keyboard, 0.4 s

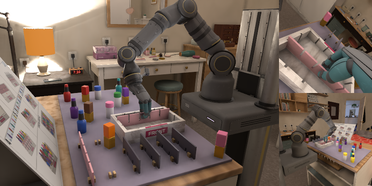R 24 322 718, 5 100 7, 45 4 -89, 0, tips 13 32 104, 18 44 104, 4 44 103. Base. Camera 377, 1 32 95, 100 -2 0

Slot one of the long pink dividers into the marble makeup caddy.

> a1 r13 z3 thumb 0 -14 5 index 1 9 3 middle 0 7 3
